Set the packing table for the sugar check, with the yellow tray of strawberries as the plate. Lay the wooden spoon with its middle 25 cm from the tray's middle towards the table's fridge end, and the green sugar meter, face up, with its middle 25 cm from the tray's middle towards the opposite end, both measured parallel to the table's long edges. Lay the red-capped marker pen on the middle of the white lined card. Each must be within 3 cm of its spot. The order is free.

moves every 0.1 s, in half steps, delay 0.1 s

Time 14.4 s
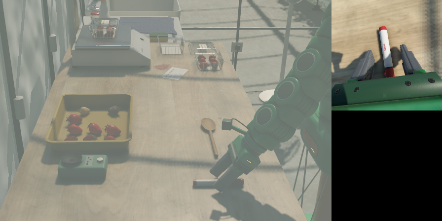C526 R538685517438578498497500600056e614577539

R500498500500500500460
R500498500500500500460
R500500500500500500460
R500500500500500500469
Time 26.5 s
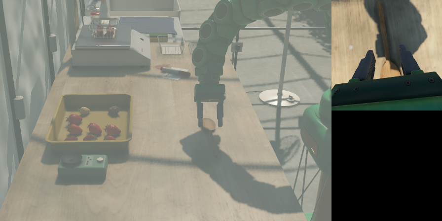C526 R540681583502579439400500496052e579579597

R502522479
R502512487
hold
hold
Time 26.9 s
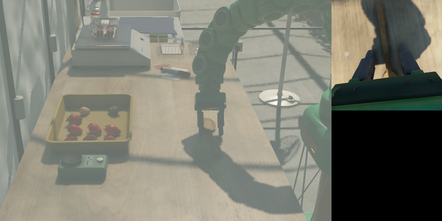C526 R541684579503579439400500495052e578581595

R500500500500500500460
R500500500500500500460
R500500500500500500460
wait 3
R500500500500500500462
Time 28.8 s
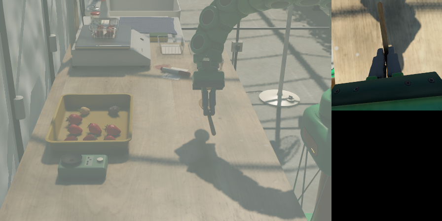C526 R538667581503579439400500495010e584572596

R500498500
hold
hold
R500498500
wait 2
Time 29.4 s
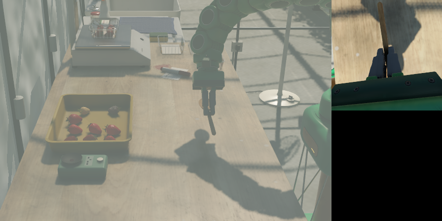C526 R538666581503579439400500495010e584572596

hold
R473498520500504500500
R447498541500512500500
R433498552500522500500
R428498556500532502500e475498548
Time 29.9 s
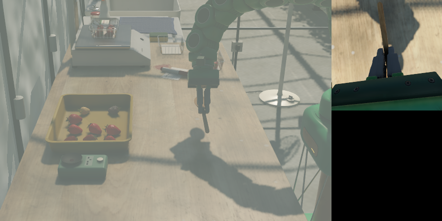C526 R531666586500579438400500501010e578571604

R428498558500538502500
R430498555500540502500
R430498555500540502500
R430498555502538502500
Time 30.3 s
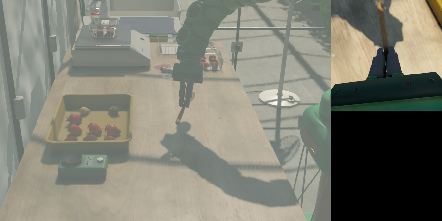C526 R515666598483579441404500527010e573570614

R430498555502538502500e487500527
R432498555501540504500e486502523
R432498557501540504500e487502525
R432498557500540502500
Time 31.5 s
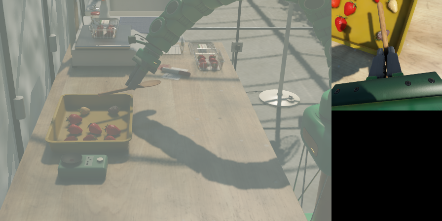C526 R470666633445579473457500590010e559575630

R434502558500538502500
R434504556500538502500
R431516561501536504500
R428530560501532504500
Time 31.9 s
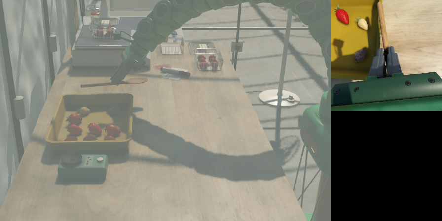C526 R455667645440580490483500599010e551582635

R435548552501520504500
R449566541500508502500
R470558522
R491546508
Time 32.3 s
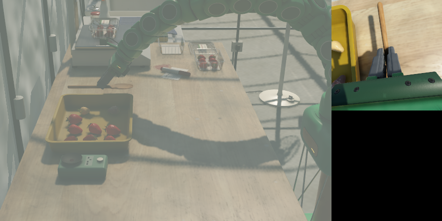C526 R443679656439580497495500600010e542594645

R500526502
R500516502
hold
hold
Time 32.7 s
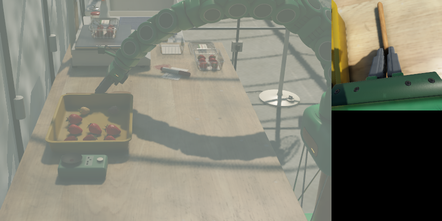C526 R443684656439579498495499600010e541597646

hold
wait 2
R502502500
hold
R500500500
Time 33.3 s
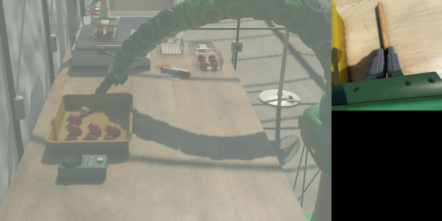C526 R443685656439579498495499600010e541597645

hold
hold
R500502500
R500504500500500500530
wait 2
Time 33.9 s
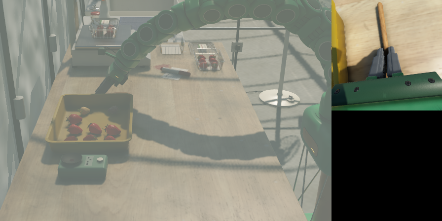C526 R443685656439579498495499600018e541597646

hold
hold
hold
R502496500e508504498
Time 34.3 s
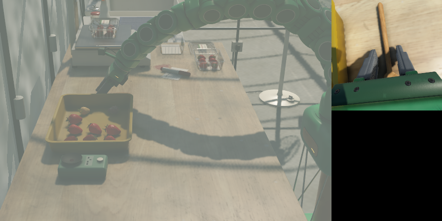C526 R443685656439579498495499600040e541597646

R512474500
R527446503500500500540
R544426503500500500540
R556416503500500500540
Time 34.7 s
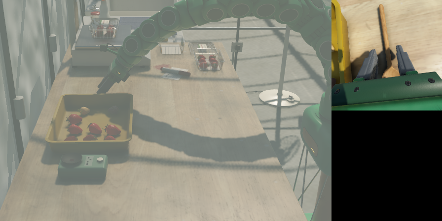C526 R447677656439579498495499600053e547590642

R566414501500500500533
R574420501
R569426500e554422473
R561442500e545434483
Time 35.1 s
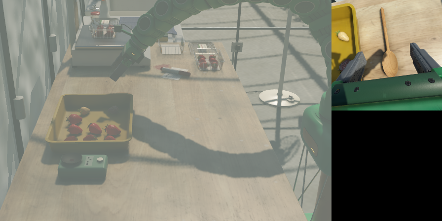C526 R461660657438578497495500600093e559573634

R539466500
R512486500
hold
hold
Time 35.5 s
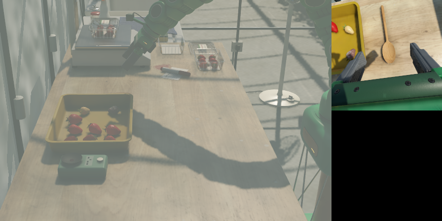C526 R468654657438579497495500600093e563568633

hold
hold
hold
hold
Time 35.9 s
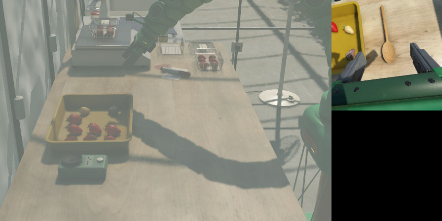C526 R468654657438579497495500600093e563568633

hold
hold
hold
hold
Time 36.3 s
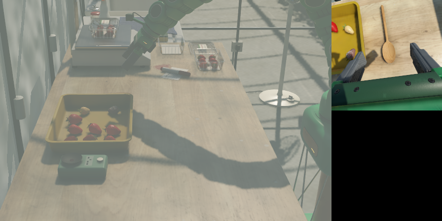C526 R468654657438579497495500600093e563568633

done
